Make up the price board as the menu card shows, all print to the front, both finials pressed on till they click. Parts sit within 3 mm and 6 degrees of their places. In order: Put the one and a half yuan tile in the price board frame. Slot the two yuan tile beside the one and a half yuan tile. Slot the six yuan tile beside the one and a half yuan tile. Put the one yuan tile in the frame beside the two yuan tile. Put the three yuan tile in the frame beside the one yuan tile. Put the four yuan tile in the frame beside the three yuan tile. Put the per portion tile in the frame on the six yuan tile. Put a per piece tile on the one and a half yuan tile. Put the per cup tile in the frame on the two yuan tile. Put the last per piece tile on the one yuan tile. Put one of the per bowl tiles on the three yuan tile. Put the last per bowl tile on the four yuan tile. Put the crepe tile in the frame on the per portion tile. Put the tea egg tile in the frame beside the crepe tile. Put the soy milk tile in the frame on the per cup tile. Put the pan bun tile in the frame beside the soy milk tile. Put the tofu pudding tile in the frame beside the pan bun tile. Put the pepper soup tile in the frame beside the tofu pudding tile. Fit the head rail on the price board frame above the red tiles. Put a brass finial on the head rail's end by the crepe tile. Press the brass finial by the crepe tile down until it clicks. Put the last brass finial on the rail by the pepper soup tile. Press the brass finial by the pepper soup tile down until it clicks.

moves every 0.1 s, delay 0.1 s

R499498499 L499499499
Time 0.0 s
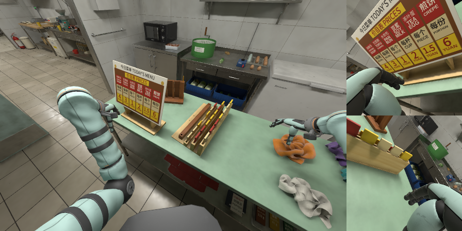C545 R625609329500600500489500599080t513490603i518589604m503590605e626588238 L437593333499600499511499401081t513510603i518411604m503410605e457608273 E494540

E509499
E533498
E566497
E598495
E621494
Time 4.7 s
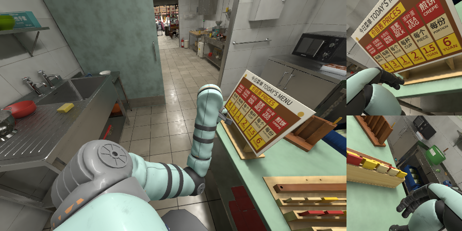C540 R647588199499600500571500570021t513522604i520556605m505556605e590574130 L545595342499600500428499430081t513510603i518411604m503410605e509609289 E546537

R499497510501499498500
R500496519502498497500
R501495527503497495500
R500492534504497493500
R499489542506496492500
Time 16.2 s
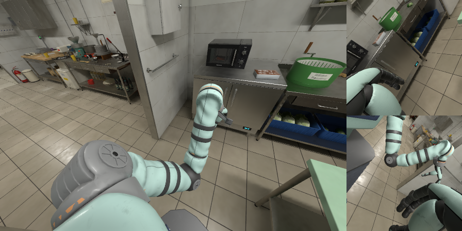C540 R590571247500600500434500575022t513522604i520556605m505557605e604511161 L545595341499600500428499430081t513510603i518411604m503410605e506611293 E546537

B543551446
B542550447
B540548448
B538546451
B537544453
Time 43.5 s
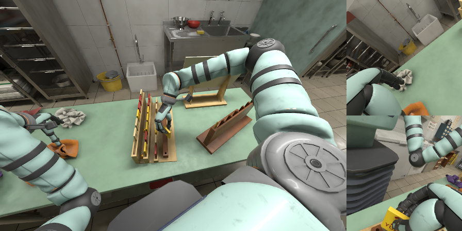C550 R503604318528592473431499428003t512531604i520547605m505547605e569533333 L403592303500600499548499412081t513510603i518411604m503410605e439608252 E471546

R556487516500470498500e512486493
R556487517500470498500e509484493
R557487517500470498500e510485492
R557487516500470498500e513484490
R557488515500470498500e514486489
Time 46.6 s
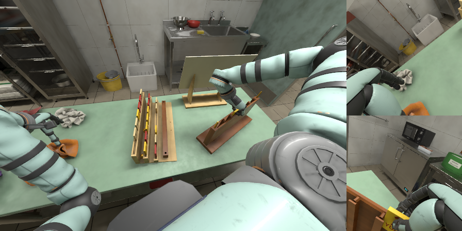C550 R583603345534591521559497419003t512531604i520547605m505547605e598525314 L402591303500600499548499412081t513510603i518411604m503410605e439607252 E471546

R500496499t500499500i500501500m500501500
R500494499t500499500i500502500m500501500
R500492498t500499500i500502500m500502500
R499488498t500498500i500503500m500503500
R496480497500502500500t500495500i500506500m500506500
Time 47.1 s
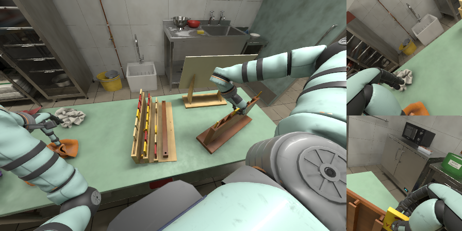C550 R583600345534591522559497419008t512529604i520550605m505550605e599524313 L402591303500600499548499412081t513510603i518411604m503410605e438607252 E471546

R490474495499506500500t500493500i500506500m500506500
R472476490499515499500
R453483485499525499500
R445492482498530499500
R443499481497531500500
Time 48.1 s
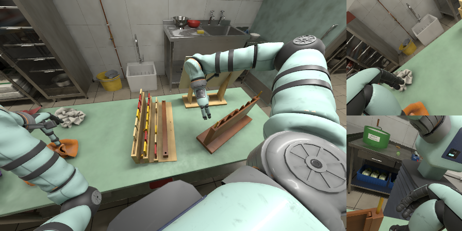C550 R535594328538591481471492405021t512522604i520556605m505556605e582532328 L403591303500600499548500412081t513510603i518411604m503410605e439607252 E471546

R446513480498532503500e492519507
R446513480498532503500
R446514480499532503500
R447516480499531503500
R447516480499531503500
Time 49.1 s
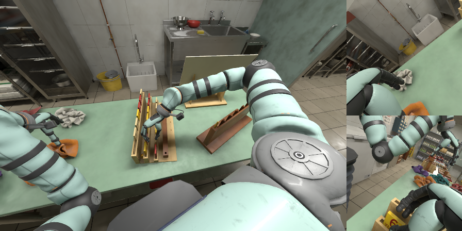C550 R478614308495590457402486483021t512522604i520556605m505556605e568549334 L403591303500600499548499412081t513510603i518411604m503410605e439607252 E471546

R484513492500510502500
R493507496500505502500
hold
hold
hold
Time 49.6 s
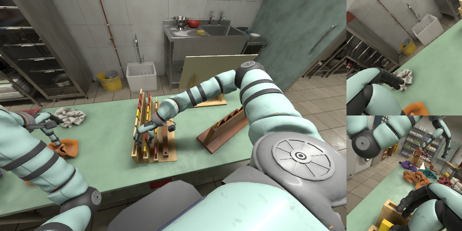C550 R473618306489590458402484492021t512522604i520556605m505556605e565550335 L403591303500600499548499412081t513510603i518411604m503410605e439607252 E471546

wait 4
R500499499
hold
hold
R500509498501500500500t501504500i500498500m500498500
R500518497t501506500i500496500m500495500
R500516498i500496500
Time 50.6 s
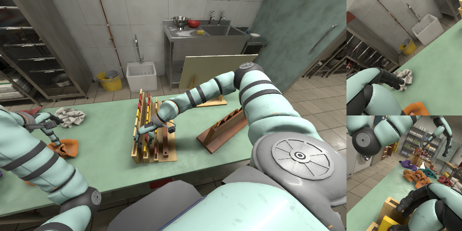C550 R473621306489590458402484492019t512524605i520555605m505555605e565551335 L403591303500600499548499412081t513510603i518411604m503410605e439607252 E471546

R500510499t500505500i500496500m500495500
R500504499t500504500i500496500m500495500
R500501498t500504500i500495500m500495500
R500499498t500504500i499495500m500495500
Rt499500500m501500500
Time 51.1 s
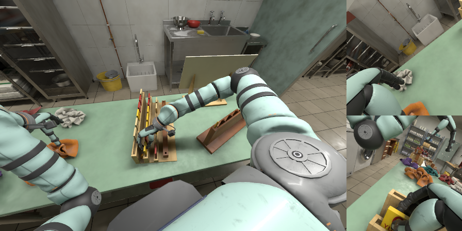C550 R473625306489590458402484492005t513530605i521548606m505547606e564555335 L403591303500600499548499412081t513510603i518411604m503410605e439607252 E471546

R500498499t500505498i499499499m500498499
R500493499t501510496i499497498m500496497
R500486498t502514495i499496498m499494497
R500475498t501512496i499495498
R499464500
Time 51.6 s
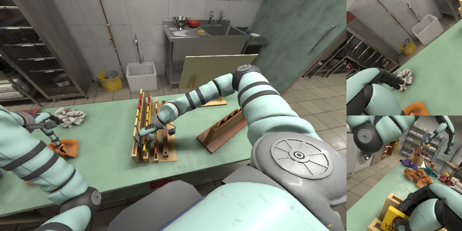C550 R473620306489590458402484492003t513531604i520548605m505547605e565550335 L403591303500600499548499412081t513510603i518411604m503410605e439607252 E471546

R498457504500499500500
R499457512500497499500
R506471531501490498500
R515485547500481498500
R525490547499474499500
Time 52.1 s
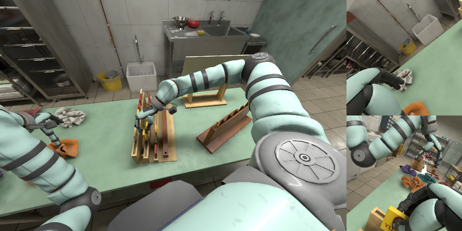C550 R476603319497591458404486477003t513531604i520548605m505547605e568545335 L403591303500600499548499412081t513510603i518411604m503410605e439607252 E471546

R533489539500469499500
R539488530501467498500
R542488524501466497500
R544489519502465497500
R545489516502465498500
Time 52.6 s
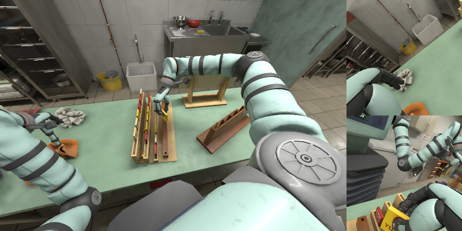C550 R499597336522591466434488425003t513531604i520548605m505547605e563541335 L403591303500600499548499412081t513510603i518411604m503410605e439607252 E471546

R546489514501465497500
R547490511502465497500
R548491507502465498500
R550491503502464498500
R551492499502464498500
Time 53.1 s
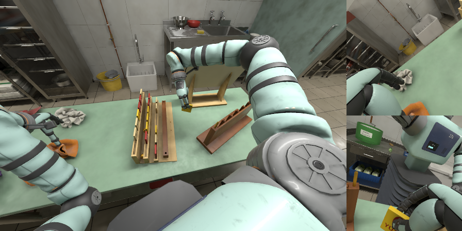C550 R526592343538592490493492401003t513531604i520548605m505547605e564530333 L403591303500600499548499412081t513510603i518411604m503410605e439607252 E471546

R552493495502465498500
R553495489502466498500
R552497483502468499500
R547501474501473499500
R538505468501479499500
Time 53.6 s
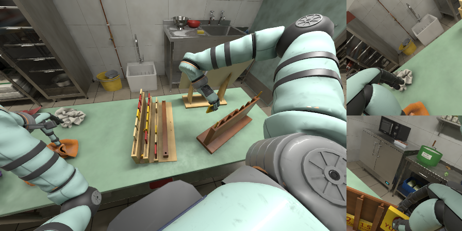C550 R551590338537592515546495412003t513531604i520548605m505547605e577520326 L403591303500600499548499412081t513510603i518411604m503410605e439607252 E471546

R524505472500488499500
R512504480500495499500
R504502489
hold
R500499498
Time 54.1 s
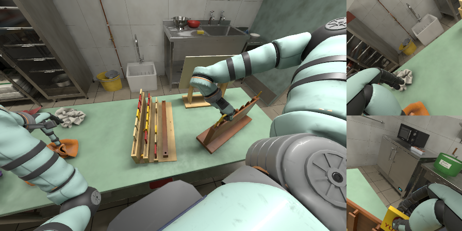C550 R560593328535591521560496420003t513531604i520548605m505547605e588520320 L402591303500600499548499412081t513510603i518411604m503410605e439607252 E471546

hold
hold
hold
R499501499496499498500
R499503499493498496500
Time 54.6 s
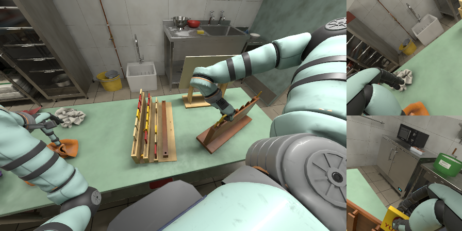C550 R560594328536591519560493420003t513531604i520548605m505547605e587520321 L403591303500600499548499412081t513510603i518411604m503410605e439607252 E471546

R499504499495498497500
R500504499
R501505498
R500506498t500511496e496501503
R499509498
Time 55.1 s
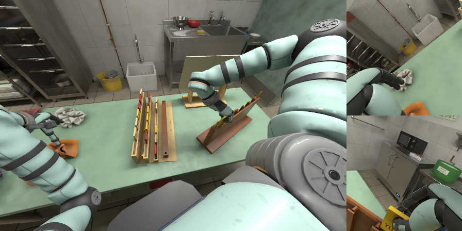C550 R560597328539591515561487422003t513531604i520548605m505547605e585521322 L403591303500600499548499412081t513510603i518411604m503410605e439607252 E471546

R499511499
R499511499
R500510498
R500505498
hold
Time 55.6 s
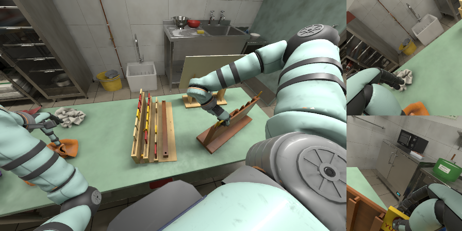C550 R560603328539591515561487422003t512531604i520548605m505547605e583524325 L403591303500600499548499412081t513510603i518411604m503410605e439607252 E471546

hold
hold
R500498499t500508497i500497499m500496498
R500497499t500503499i500499499m500499499
R500496498t500499500i500501500m500501500
R500495498t500499500i500501500m500501500
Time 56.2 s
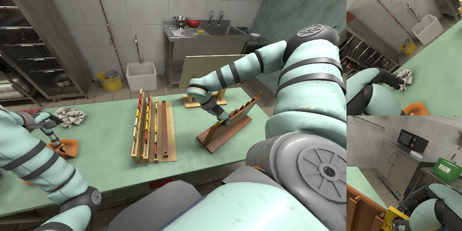C550 R560603328538591515561487422005t512531604i520549605m505548605e583524324 L403591303500600499548499412081t513510603i518411604m503410605e439607252 E471546

R500492499t500498500i500502500m500502500
R499488499t500498500i500503500m500503500
R498479498500501500500t500494500i500506500m500506500
R495470499500504500500t500494500m500507500
R481468501498515502500
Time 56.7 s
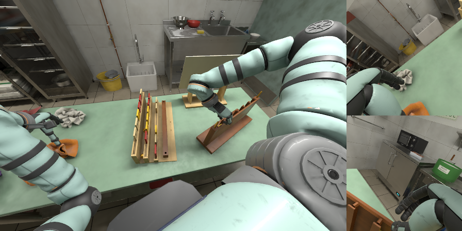C550 R560596328538591515560488421015t512526604i520554605m505553605e585519322 L403591303500600499548499412081t513510603i518411604m503410605e439607252 E471546

R465472504497528504500
R457485506497535505500i500501500
R455500506497537506500
R455509505498537508500t500499500
R455514504500538508500e497520508
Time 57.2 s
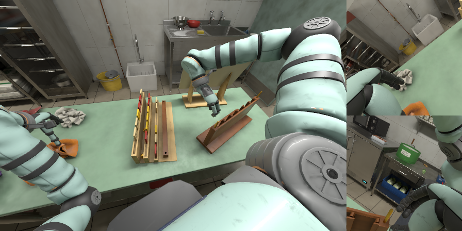C550 R540588330532594490510486401021t512523604i520556605m505557605e580525327 L403591303500600499548499412081t513510603i518411604m503410605e439607252 E471546

R456517503501538508500e499519506
R456520503502538508500e503520504
R456522503503538508500e504520503
R456524503503537508500e505517501
R457526503504537507500
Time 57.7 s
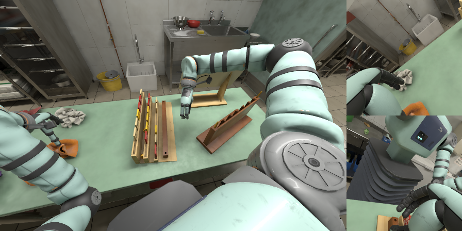C550 R515600332508597479446486417022t512522604i520556605m505557605e580535329 L403591303500600499548499412081t513510603i518411604m503410605e439607252 E471546

R457527502505537506500
R457529501506537506500
R458531501507536505500
R461532501506533504500
R465530501506529504500
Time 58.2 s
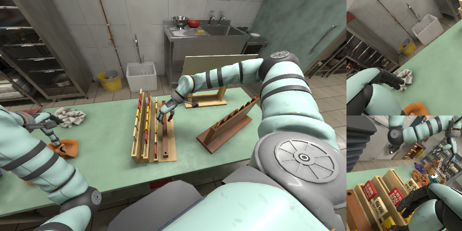C550 R493615334490599489409487462022t512522604i520556605m505557605e579541330 L403591303500600499548499412081t513510603i518411604m503410605e439607252 E471546

R476524499504520503500
R487516498503511502500
R495508498502505501500
hold
hold
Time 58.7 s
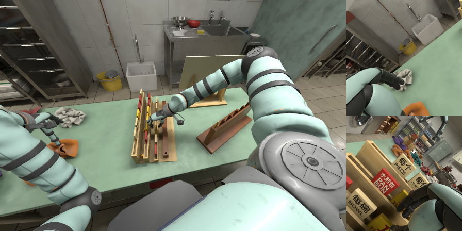C550 R482627335485599498402485491022t512522604i520556605m505557605e567539334 L403591303500600499548499412081t513510603i518411604m503410605e439607252 E471546

hold
R499509499t500502500i500499500m501498500
R498518499t500505500i500496500m501495500
R499517499
R500510499t500504500i500496500m500495500
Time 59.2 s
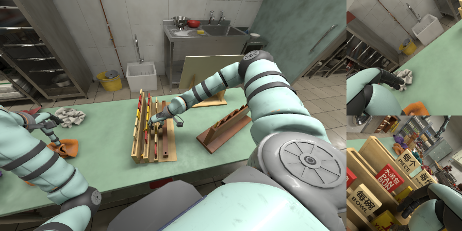C550 R482632335485599499402485492016t512525604i520554605m506554605e565544335 L403591303500600499548499412081t513510603i518411604m503410605e439607252 E471546

R500504498t500504500i500496500m500495500
R500500498t500504500i500496500m500495500
Rt500504500i500496500m500495500
Rt500504500i500496500m500495500
Rt500499500i500496500m499500500
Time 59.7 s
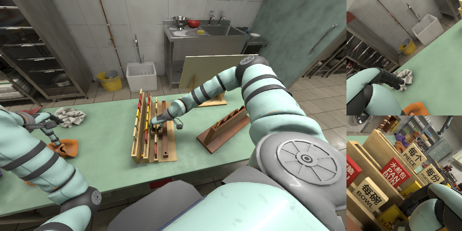C550 R482634335485599499402485492006t512529605i520549605m506548606e565545335 L403591303500600499548499412081t513510603i518411604m503410605e439607252 E471546

R500493498t500502499i500499500m499498499
R501486498t501507498i499499499m499496498
R506476500501497499500t501512496i499498498m500494497
R513469501500492499500t502514495i499495498m500493497
R527466503500484499500t501513496
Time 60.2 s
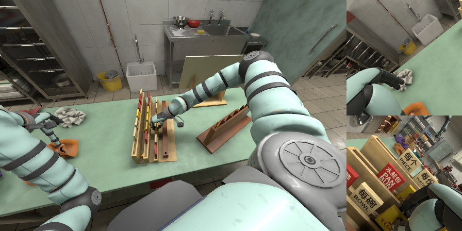C550 R484627336485599499402485488004t513530604i520548605m505546605e571541333 L403591303500600499548499412081t513510603i518411604m503410605e439607252 E471546

R541466505500477499500
R550468506500473499500
R552472507500471498500
R552474508500470498500
R552476507499470498500
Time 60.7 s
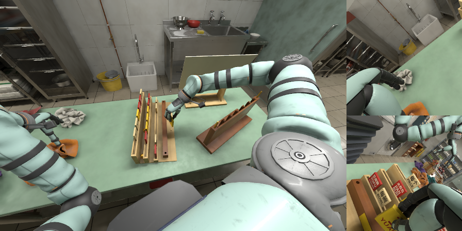C550 R505612339489599495414488450003t513531604i520547605m506546606e587540326 L403591303500600499548499412081t513510603i518411604m503410605e439607252 E471546

R553478507500470498500
R555480507500470498500
R555481507500469498500e501489497
R555482507500469498500e500487497
R555483507501469498500
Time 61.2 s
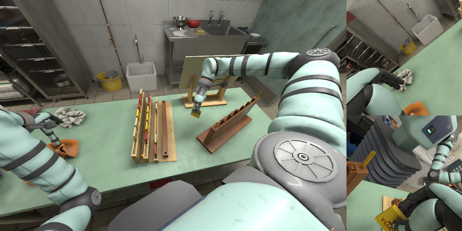C550 R538600344495599491460490409003t513531604i520547605m506546606e593532320 L403591303500600499548499412081t513510603i518411604m503410605e439607252 E471546

R554484507501469498500
R555485507501469498500
R555486507501468498500
R555488507501468498500
R555490507501469498500
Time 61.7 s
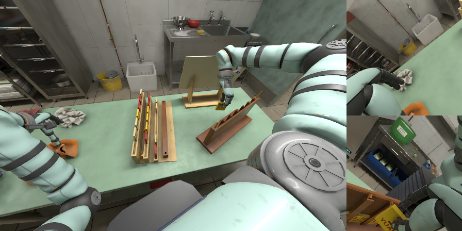C550 R566594348500600492511492401003t513531604i520547605m506546606e597528317 L402591303500600499548499412081t513510603i518411604m503410605e439607252 E471546

R553493506501471498500
R547496505501474498500
R533501503500481499500
R519504501500488499500
R508503500
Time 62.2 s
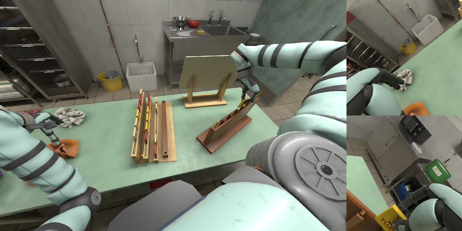C550 R591592352503600494556493417003t513531604i520547605m506546606e602525310 L402591303500600499548499412081t513510603i518411604m503410605e438607252 E471546

hold
R500498499
Rt499512496
hold
hold
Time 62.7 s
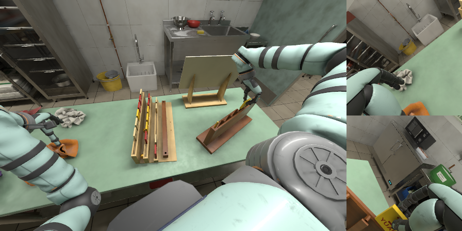C550 R594593352505600495560493420003t513531604i520547605m506546606e603525310 L402591303500600499548499412081t513510603i518411604m503410605e438607252 E471546

hold
R499497498
hold
hold
hold
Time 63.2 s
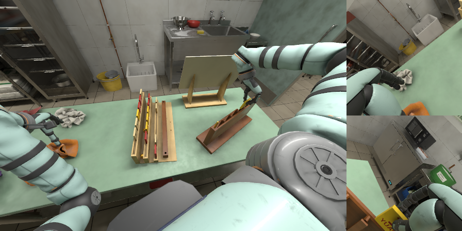C550 R594593352505600495560493420003t512531604i520547605m506546606e603525309 L402591303500600499548499412081t513510603i518411604m503410605e438607252 E471546

R500500501498498499500
R500503503497497498500
R499504502
R499503499
R500504498
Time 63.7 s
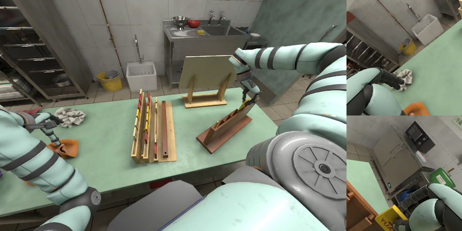C550 R594595353507599492562490422003t512531604i520547605m506546606e601526312 L402592303500600499548499412081t513510603i518411604m503410605e438607252 E471546

R500506498
R500509498
R500512498
R499512499
R499510499
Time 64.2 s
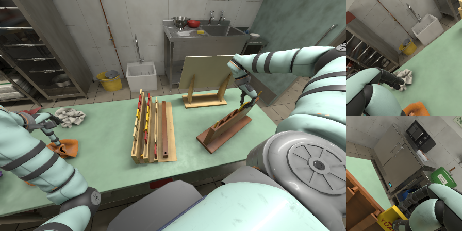C550 R594601353507599492562490422003t512531604i520547605m506546606e600528314 L402591303500600499548499412081t513510603i518411604m503410605e438607252 E471546

R499505498
R500500498
Rt501512496
hold
Rt501509497i499496499m499495498
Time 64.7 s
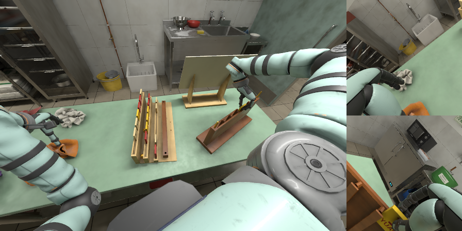C550 R594603353506599492562490422003t512531604i520547605m506546606e600529314 L402591303500600499548499412081t513510603i518411604m503410605e438607252 E471546

Rt500503499i500499499m500498499
R499497499t500499500i500501500m500501500
R499495499t500499500
R500494498t500499500i500502500m500502500
R500492498t500498500i500503500m500503500
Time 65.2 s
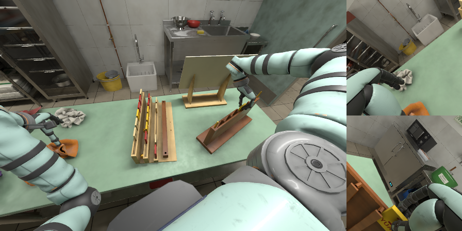C550 R594602353506599492562490422007t512529605i520548605m506548606e600528314 L402591303500600499548499412081t513510603i518411604m503410605e438607252 E471546

R499488498t500494500i500506500m500507500
R496479498500501500500t500494499i500507500m500508499
R490472497500505500500t500495499
R472470495499514500500t500498500
R454473492499523499500
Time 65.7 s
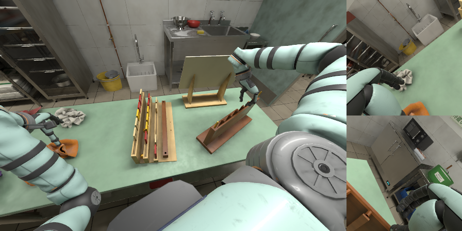C550 R590593352506600492557490418021t512523604i520556605m506556605e601526312 L402591303500600499548499412081t513510603i518411604m503410605e438607252 E471546

R444479491499528499500
R440486490499530500500e485502514
R440491490499531501500e488506512
R440494489499531501500e491510511
R440497489499531501500e493511509
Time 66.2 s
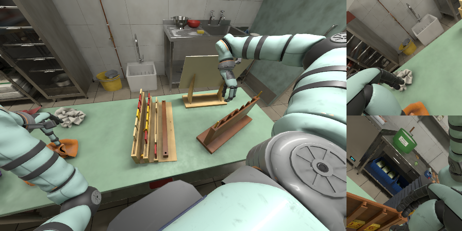C550 R556584347501599489501489401022t512522604i520557605m506557605e594527319 L403591303500600499548499412081t513510603i518411604m503410605e439607252 E471546

R440499489499531502500
R440501488499531502500
R440502489499532502500
R439505489499532502500
R440507489499531502500
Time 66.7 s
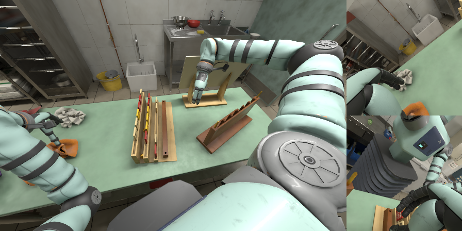C550 R523586342495599489447488416022t512522604i520557605m506557605e590532323 L403591303500600499548499412081t513510603i518411604m503410605e439607252 E471546

R440510489500531503500
R440512489500531503500e489506508
R441516489500531503500e484505510
R442520489500530503500
R445526489500529502500
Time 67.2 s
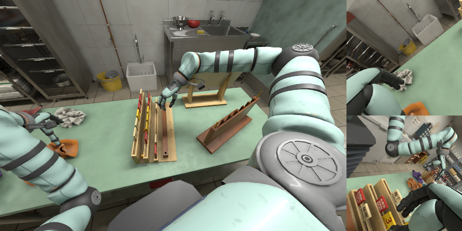C550 R491595337488599494411487457022t512522604i520557605m506557605e582535328 L403591303500600499548499412081t513510603i518411604m503410605e439607252 E471546

R448532490500527502500
R457538491501522503500
R469540492501516503500
R483532494500509502500
R493521497
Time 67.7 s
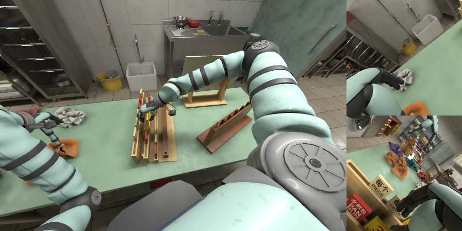C550 R472613334485599498402485490022t512522604i520557605m506557605e565535334 L403591303500600499548499412081t513510603i518411604m503410605e439607252 E471546

R499510498
hold
hold
hold
R498510499501501500500t500503500i500498500m499498500
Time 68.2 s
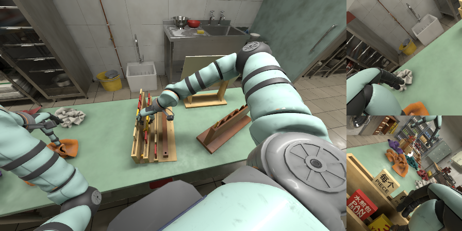C550 R471618334484599498402484491022t512522604i520557605m506557605e561536335 L403591303500600499548499412081t513510603i518411604m503410605e439607252 E471546

R498519499501502499500t500506500i500496500m499495500e473491503
R499517499e475491501 Le499500500
R500510499t500505500i500496500m500495500e486498501
Rt500505500i500496500m500496500
R500499498t500505500i500496500m500495500
